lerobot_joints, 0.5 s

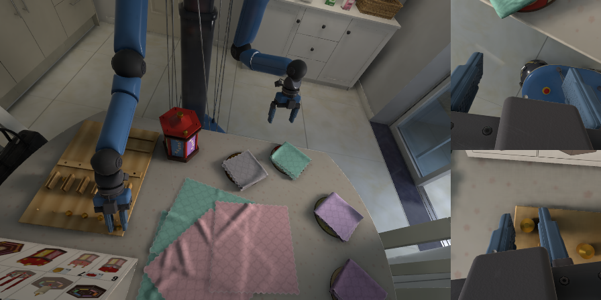R joints 11 35 42 9 -43 -15, 737 -317 27, 57 0 -82, 0 -100 0, 30. L joints 29 -14 126 7 -99 -27, 364 340 107, 26 0 -97, 0 -100 0, 94. Torso joints 680. Base. Camera 965 -120 768, -55 22 -81, 16 98 15
{"right_j1.pos": 10.8, "right_j2.pos": 35.0, "right_j3.pos": 42.0, "right_j4.pos": 9.1, "right_j5.pos": -43.0, "right_j6.pos": -15.5, "right_grip.pos": 32, "left_j1.pos": 28.6, "left_j2.pos": -13.5, "left_j3.pos": 126.4, "left_j4.pos": 7.2, "left_j5.pos": -99.4, "left_j6.pos": -26.8, "left_grip.pos": 100, "t1.pos": 680.4, "forward.pos": 0.0, "left.pos": 0.0, "turn_left.pos": 0.0}

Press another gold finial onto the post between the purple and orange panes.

{"right_j1.pos": 10.9, "right_j2.pos": 35.0, "right_j3.pos": 42.0, "right_j4.pos": 9.1, "right_j5.pos": -43.1, "right_j6.pos": -15.4, "right_grip.pos": 0, "left_j1.pos": 28.6, "left_j2.pos": -13.5, "left_j3.pos": 126.4, "left_j4.pos": 7.2, "left_j5.pos": -99.4, "left_j6.pos": -26.8, "left_grip.pos": 100, "t1.pos": 680.4, "forward.pos": 0.1, "left.pos": -0.1, "turn_left.pos": 0.0}
